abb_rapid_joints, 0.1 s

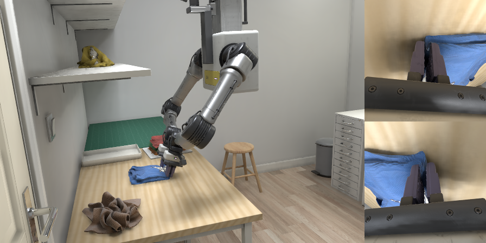R joints 31 28 -86 106 13 -80 -6, 349 -70 19, 35 0 -94, -94 1 -35, 8. L joints 46 25 -104 106 19 -76 8, 348 58 22, 35 -1 -94, 94 -1 35, 8. Torso joints 468. Base. Camera 606 1391 576, -24 -95 -22, -96 26 -6
T_ROB_R: MoveAbsJ [31.2,27.9,-86.1,106.5,12.7,-79.6,-5.6], vmax, fine, tool0;
T_ROB_R: g_MoveTo 8.4;
T_ROB_L: MoveAbsJ [45.7,25.3,-103.9,106.2,19.4,-76.3,8.0], vmax, fine, tool0;
T_ROB_L: g_MoveTo 7.8;
Set_torso [467.5];
Set_base [0.0,0.0,0.0];

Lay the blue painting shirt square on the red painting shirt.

T_ROB_R: MoveAbsJ [31.1,27.9,-86.2,106.2,11.8,-79.3,-5.4], vmax, fine, tool0;
T_ROB_R: g_MoveTo 6.9;
T_ROB_L: MoveAbsJ [45.7,25.1,-104.0,105.7,18.8,-76.5,8.0], vmax, fine, tool0;
T_ROB_L: g_MoveTo 4.5;
